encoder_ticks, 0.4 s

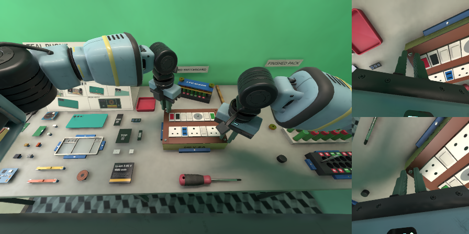R joints 109 44 -79 121 86 -97 -68, 429 -175 70, 0 0 -100, 58 81 0, 16. L joints 127 13 -102 76 99 -82 25, 568 40 72, 0 0 -100, -61 -80 0, 16. Torso joints 372. Base. Head 0 50. Camera 204 0 449, 64 0 -77, 0 -100 0
3289,2552,1153,3426,3024,940,1270,16,3493,2191,887,2916,3180,1119,2332,16,372,0,0,2048,2049,2618

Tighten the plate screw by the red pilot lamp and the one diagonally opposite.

3284,2552,1146,3425,3015,946,863,16,3497,2187,866,2914,3190,1136,2736,16,372,0,0,2048,2050,2617
